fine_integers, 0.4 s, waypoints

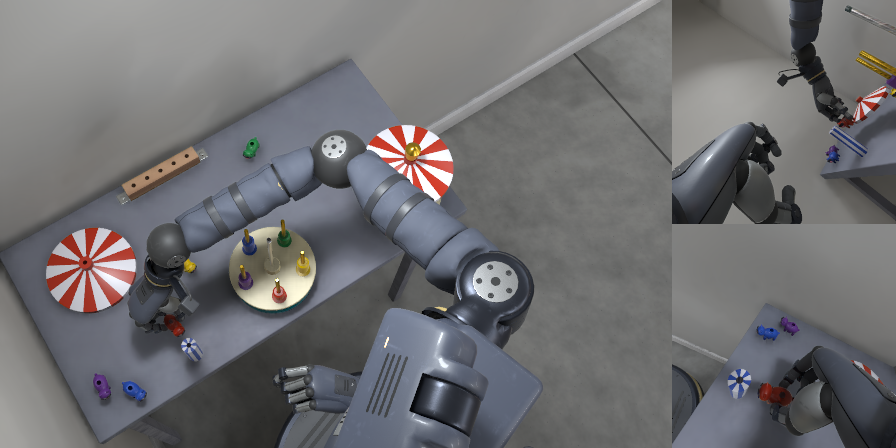R 492 77 876, -27 -12 -96, 34 92 -21, 9, tips 15 31 124, 15 65 125, 7 44 64, -10 41 57, -22 42 52. L 240 44 931, 51 61 -60, -63 -21 -75, 25, tips 16 -19 107, 17 -75 107, 6 -43 74, -10 -40 66, -21 -39 59. Base. Camera 104 154 2216, 19 -30 -94, -77 -63 4
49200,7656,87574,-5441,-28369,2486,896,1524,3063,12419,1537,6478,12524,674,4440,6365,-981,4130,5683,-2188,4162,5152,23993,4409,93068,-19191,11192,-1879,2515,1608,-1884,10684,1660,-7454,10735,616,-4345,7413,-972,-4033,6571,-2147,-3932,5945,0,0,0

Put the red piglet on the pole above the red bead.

47005,4325,91425,-1943,-28944,3038,0,1631,4466,11940,1747,5020,12102,673,4521,6231,-983,4210,5614,-2152,4169,5149,24026,4370,93012,-19222,11214,-1872,2578,1609,-1956,10682,1661,-7441,10730,617,-4359,7361,-974,-4047,6573,-2130,-3931,5949,11,0,-6
